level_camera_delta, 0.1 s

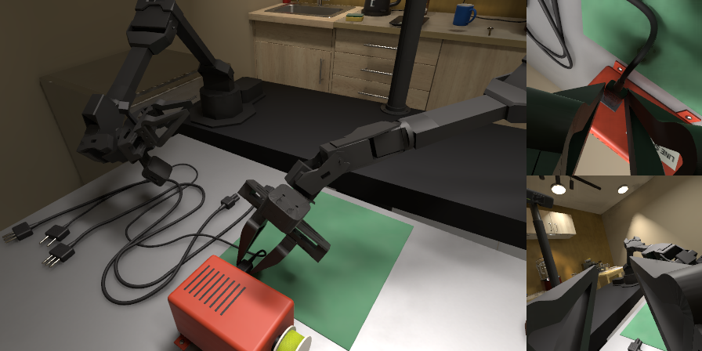R -146 251 555, 93 -38 -3, -2 2 -100, 33. L -41 404 342, -64 70 -32, 73 42 -53, 20. Camera 1304, -2 58 82, 100 4 0

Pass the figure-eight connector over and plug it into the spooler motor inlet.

R500500500500500500499 L499500498500500500496
